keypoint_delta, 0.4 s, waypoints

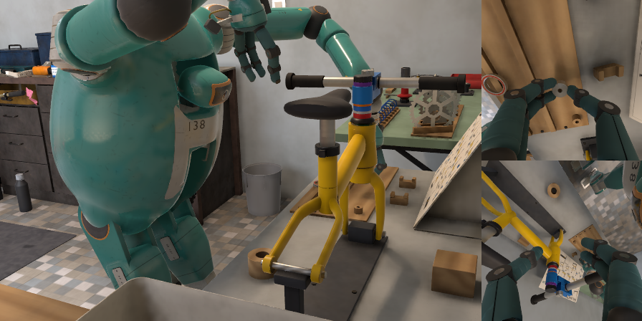R 38 131 968, 24 96 12, -44 0 90, 58, tips 0 -38 145, 12 37 147, -12 37 147. L 311 467 1284, -1 100 -1, 72 0 -70, 14, tips 0 16 145, 12 -16 146, -12 -16 147. Base. Camera 522, -2 30 95, 100 6 0

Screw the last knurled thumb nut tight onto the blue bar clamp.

R499500499501501497498501505t500501500i500500500m500500500 L495402466494499519505499484t500479490i500516493m500518493 B500499500
